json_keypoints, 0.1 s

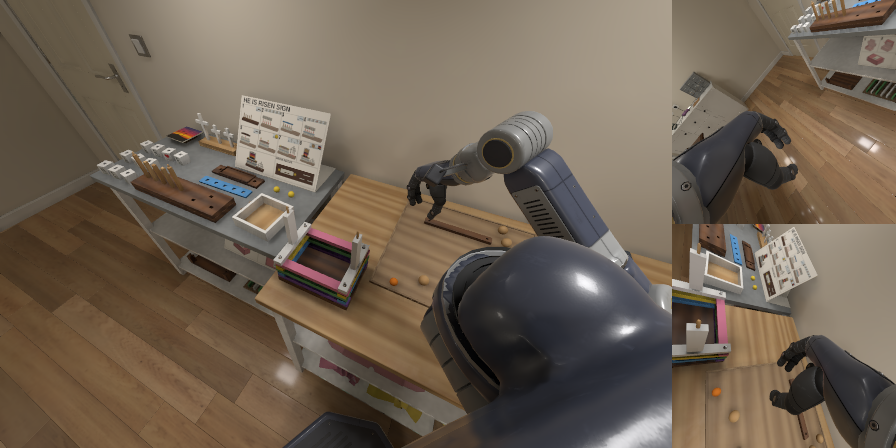R 334 -448 269, -3 -5 -100, 98 -19 -1, 38, tips 15 20 125, 24 73 126, 6 73 125, -10 40 66, -21 40 59. L 386 410 250, 0 0 -100, -99 -17 0, 32, tips 15 -23 124, 23 -70 125, 7 -70 125, -10 -40 66, -22 -39 59. Base. Head -34 46. Camera 99 -46 651, 57 -39 -72, -56 -83 0
{"right": {"points": [337.4, -441.3, 388.7, 306.1, -442.2, 269.3, 362.7, -453.1, 268.5], "thumb": [14.8, 20.4, 124.5], "index": [24.1, 73.2, 125.7], "middle": [5.9, 73.0, 125.5], "ring": [-10.2, 40.1, 66.1], "little": [-21.2, 39.6, 59.0]}, "left": {"points": [386.2, 409.8, 370.3, 360.8, 405.3, 250.3, 411.7, 414.1, 250.3], "thumb": [15.1, -23.5, 124.5], "index": [23.3, -69.8, 125.0], "middle": [6.5, -70.4, 125.1], "ring": [-9.8, -40.2, 65.8], "little": [-21.7, -39.1, 59.2]}, "base": [0.0, 0.0, 0.000], "head": [-0.600, 0.804]}

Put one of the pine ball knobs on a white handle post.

{"right": {"points": [323.6, -498.1, 391.1, 289.9, -491.3, 272.5, 342.1, -516.1, 270.4], "thumb": [14.9, 20.4, 124.5], "middle": [5.9, 72.8, 125.4], "ring": [-10.2, 40.0, 65.5], "little": [-20.8, 39.6, 59.0]}, "left": {"points": [385.9, 409.6, 370.8, 360.3, 405.1, 250.8, 411.7, 414.1, 250.8], "thumb": [15.2, -23.2, 124.3], "index": [23.3, -69.9, 125.0], "middle": [6.5, -70.7, 125.2], "ring": [-9.9, -40.1, 65.8], "little": [-21.0, -38.9, 58.4]}}
